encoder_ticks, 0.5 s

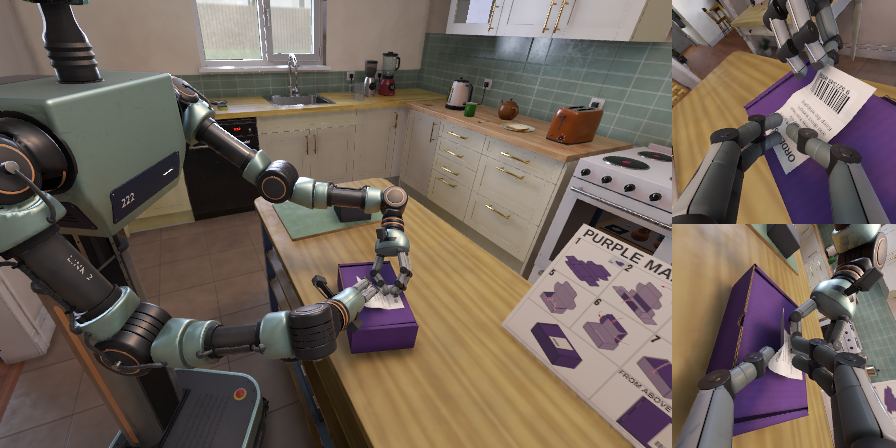R joints 15 -2 92 57 -78 -37, 576 -30 963, 34 83 -43, 58 17 80, 18, tips 0 -19 146, 12 16 147, -12 16 146. L joints 48 -2 41 54 -89 -31, 641 20 943, -1 -83 -56, -86 30 -42, 3, tips 0 11 145, 12 -10 147, -12 -10 147. Torso joints 753. Base. Camera 555 -568 1473, -7 85 -52, 99 10 3
2223,2025,3089,2692,1159,1628,18,0,-19,146,12,16,147,-12,16,146,2596,2020,2514,2663,1038,1698,3,0,11,145,12,-10,147,-12,-10,147,753,0,0,2048

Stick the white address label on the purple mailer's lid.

2201,2032,3131,2696,1145,1646,17,0,-18,145,12,16,147,-12,15,146,2601,2021,2487,2655,1047,1691,8,0,16,148,12,-10,147,-12,-10,147,752,0,0,2048
